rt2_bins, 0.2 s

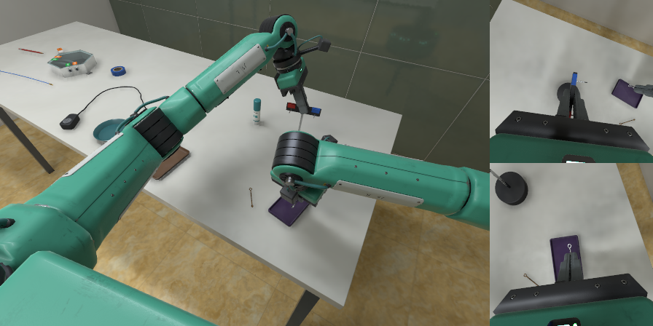R 516 26 54, 34 -12 -93, -34 -94 0, 1. L 743 77 153, 1 -45 -89, -100 0 -1, 8. Camera 132 28 554, 64 24 -73, 34 -94 0

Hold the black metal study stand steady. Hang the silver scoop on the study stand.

0 127 128 136 128 128 128 254 128 128 128 128 128 128 255
